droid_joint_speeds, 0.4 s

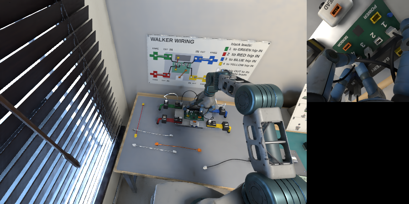R joints 56 -71 53 71 0 56 12, 627 -15 88, 1 0 -100, 100 4 1, 2, tips 0 -17 157, 107 0 150, 0 4 155, -30 0 158. Torso joints 579. Base. Camera 15 177 807, 65 13 -75, 19 -98 0

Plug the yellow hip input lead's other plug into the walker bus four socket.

[0.00, 0.00, 0.01, 0.00, 0.00, -0.02, 0.00, 1.00, 0.000, 0.000, 0.000, 0.000, 0.000, 0.000, 0.000, 0.000, 0.000, 0.000, 0.000, 0.000, 0.000, 0.000, 0.000, 0.000]
